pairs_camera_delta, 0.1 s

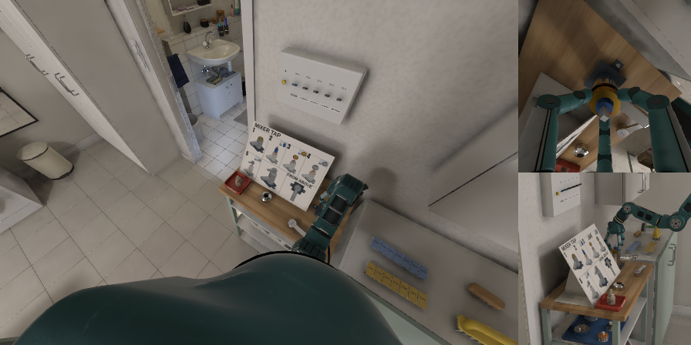R 321 132 806, 0 60 80, -47 71 -53, 43, tips 0 -29 152, 26 15 152, -26 15 152. Base. Camera 1712, 0 -60 -80

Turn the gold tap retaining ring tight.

position x=+0 y=+0 z=+0 rotation rx=-0.1 ry=-0.1 rz=+0.0 grip=-14 thumb thumb_x=+0 thumb_y=+1 thumb_z=+0 index index_x=-1 index_y=+0 index_z=+0 middle middle_x=+1 middle_y=+0 middle_z=+0 | base forward=+0 left=+0 turn_left=+0.0
